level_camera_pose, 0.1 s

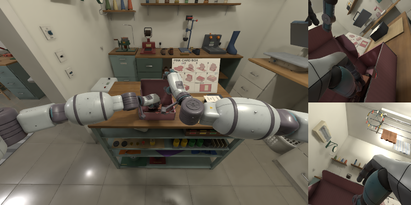R 67 291 521, -24 50 83, 0 -86 52, 39, tips 21 29 153, 30 88 154, 6 88 154. L 8 496 544, 15 90 41, -75 37 -55, 0, tips 19 -59 150, 31 -65 155, 6 -64 154. Base. Head 0 40. Camera 1365, 0 64 77, 100 0 0
R517573380476550583500414552039t500500500i500500500m500500500 L502624386515590541425537445000t500500500i500500500m500500500 B500500500 E500500

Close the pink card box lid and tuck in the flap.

R516567381479564574500424565040i500501500m500501500 L502627387515591540425537445000t504492497i499512495m501506498
